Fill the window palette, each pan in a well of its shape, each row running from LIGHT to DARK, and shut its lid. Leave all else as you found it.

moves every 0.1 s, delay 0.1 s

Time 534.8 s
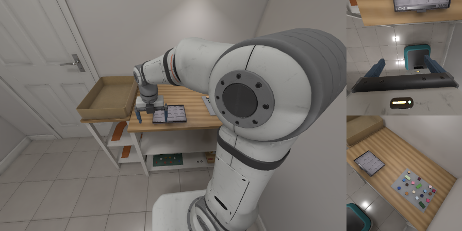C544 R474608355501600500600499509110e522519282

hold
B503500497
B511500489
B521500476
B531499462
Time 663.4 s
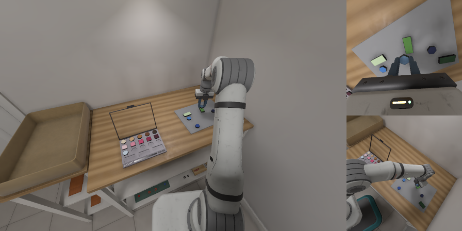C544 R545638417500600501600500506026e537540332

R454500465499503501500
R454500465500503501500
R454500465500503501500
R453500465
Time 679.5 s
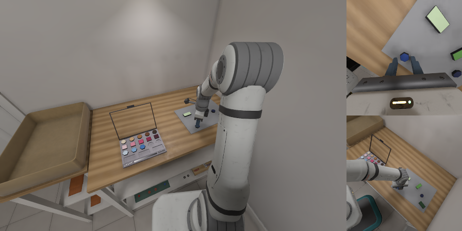C544 R536646384500600500531500595036e533528313

hold
hold
R500504500
R501508500
R501510500
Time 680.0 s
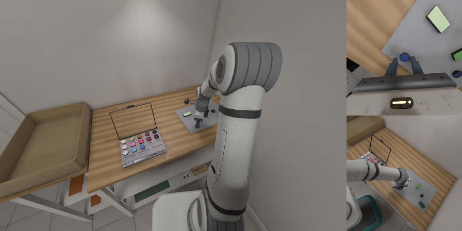C544 R536647384500600500531500595036e533528313

R501508500
R500505500
hold
hold
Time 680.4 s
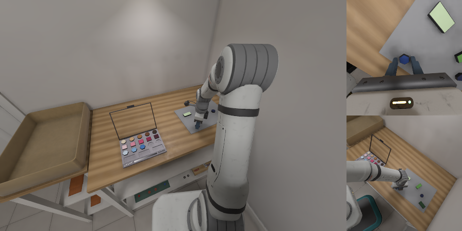C544 R537650384500600500531500595036e533529315

R500500500500499500487
hold
hold
hold
hold
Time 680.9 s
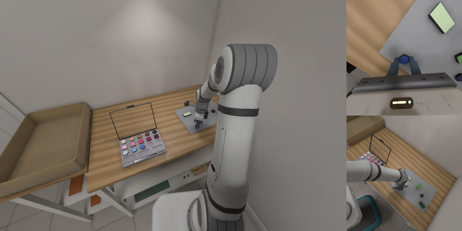C544 R537650384500600500531500595027e533529316

hold
R500500499500500500495
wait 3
R500493500
R498485500
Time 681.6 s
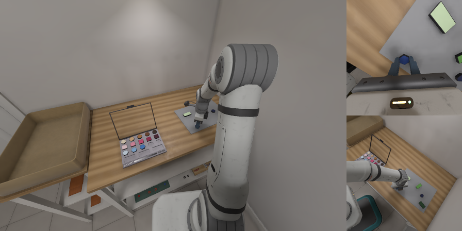C544 R537650384500600500531500595026e533529316

R491476496500501500500
R481473491500502500500
R467478484500504500500
R456486479500505501500
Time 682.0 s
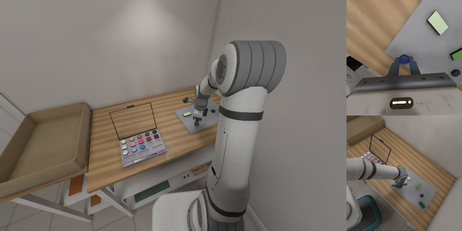C544 R533642383500600500532500595026e531526309

R449493476499506501500
R448497475499507501500
R448500475500508501500
R448501475500508501500
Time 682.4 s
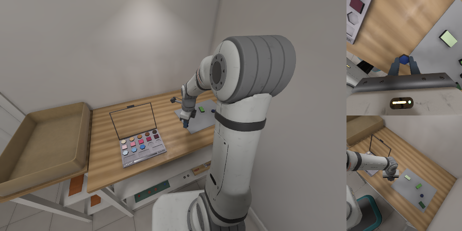C544 R514638374500600500540500592026e526523301

R448501475499508501500
R448501475499508501500
R448502475499508500500
R448503475500508500500
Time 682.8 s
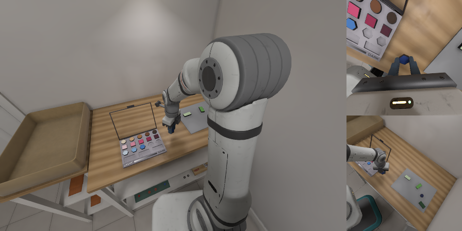C544 R493638364500600500550500587026e520522296

R451506477500506501500
R455509479500505501500
R465513483499503501500
R474515488499502501500
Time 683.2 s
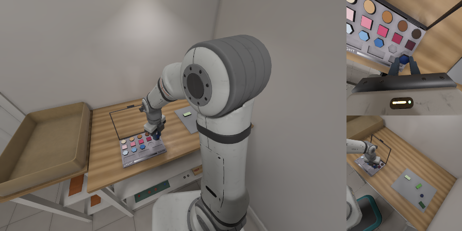C544 R473640354501600501558499582026e513522295

R485514494
R493511497
hold
hold
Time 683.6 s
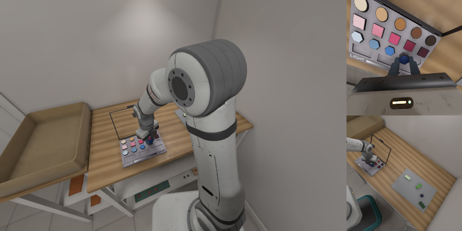C544 R466646351500600500559500581026e508524298

hold
R500500500
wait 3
R500503500
R500506499
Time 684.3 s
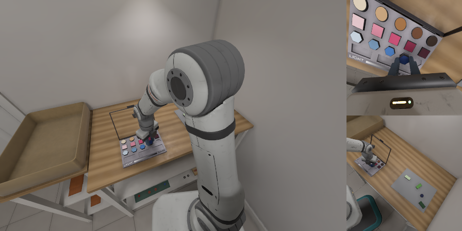C544 R466646351500600500559500581026e508524298

R500507499
R500505500
R500504500
R500504500
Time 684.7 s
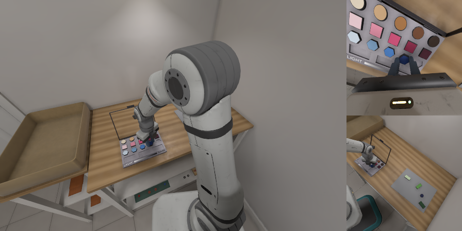C544 R466649351500600500559500581026e507525299

R500504500
R500504500
hold
hold
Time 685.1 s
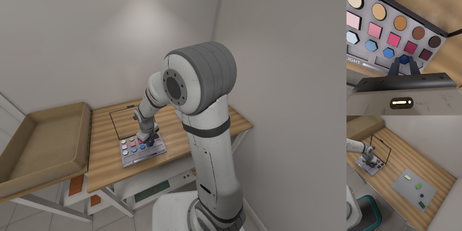C544 R466650351500600500559500581026e506525300

R500501500500500500510
R500501500500500500506
hold
hold
